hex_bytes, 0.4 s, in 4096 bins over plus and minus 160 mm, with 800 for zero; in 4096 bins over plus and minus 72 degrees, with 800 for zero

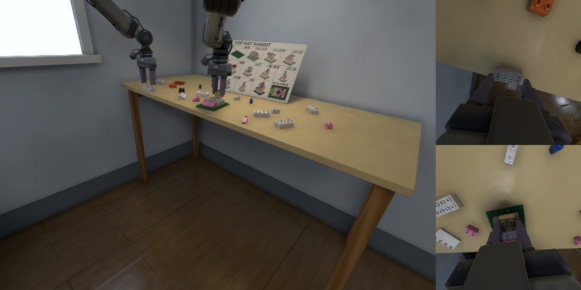R 15 228 963, 1 100 -1, 83 -1 -55, 30. L -356 237 1154, 0 100 0, 82 0 -57, 62. Base. Camera 1026, 2 46 89, 100 -5 0

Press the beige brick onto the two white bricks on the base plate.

8117ED8087FC7FE7E6FF780080080080080080055F800800800
